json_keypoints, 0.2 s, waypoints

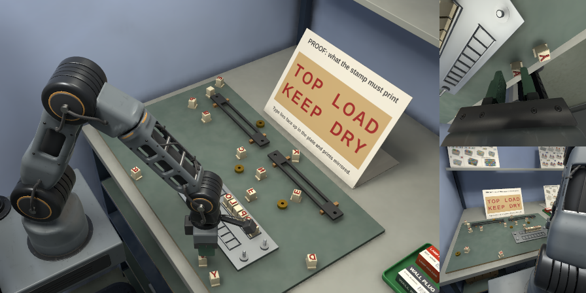R 341 -232 80, 1 1 -100, -54 -84 -2, 30. Base. Camera -12 -851 1070, 39 62 -69, 84 -54 0
{"arm": {"points": [339.9, -233.2, 199.8, 354.8, -210.7, 80.2, 327.9, -252.7, 79.4]}, "base": [0.0, 0.0, 0.000]}

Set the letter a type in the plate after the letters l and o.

{"arm": {"points": [336.0, -237.6, 199.7, 349.5, -215.5, 79.9, 324.1, -258.5, 79.5]}, "base": [-0.1, 0.0, 0.000]}
